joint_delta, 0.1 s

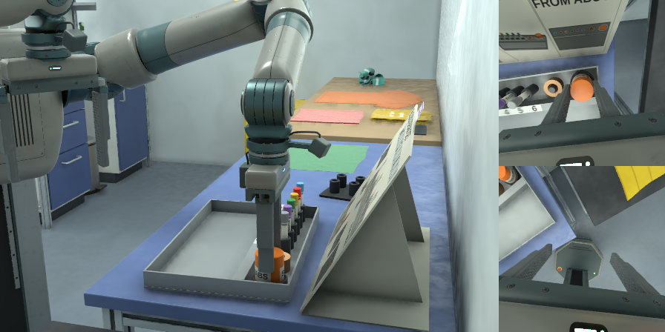R joints 104 13 -78 113 -72 98 -77, 441 25 230, 0 0 -100, 0 -100 0, 128. L joints -63 138 48 101 106 -64 89, 613 301 61, 1 0 -100, 65 -76 0, 47. Torso joints 610. Base. Camera 1331 -247 472, -79 56 -27, 58 81 -1

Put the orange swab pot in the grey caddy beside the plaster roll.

L499500500500500500500495 B500500500
